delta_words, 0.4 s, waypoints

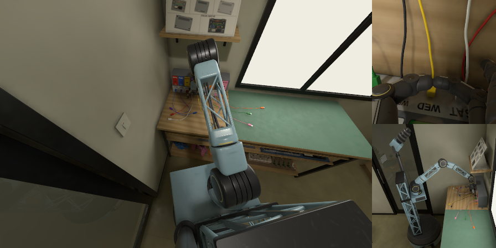R 112 808 918, 12 98 13, -99 10 12, 0, tips 0 -13 158, 30 93 177, 0 7 160, -30 93 177. Base. Camera 1626, 0 82 58, 100 0 0

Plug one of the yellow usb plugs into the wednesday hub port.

R up 1 away 1 cw 1 open 3t500497499i500529482m500509500r500536477 B500500500
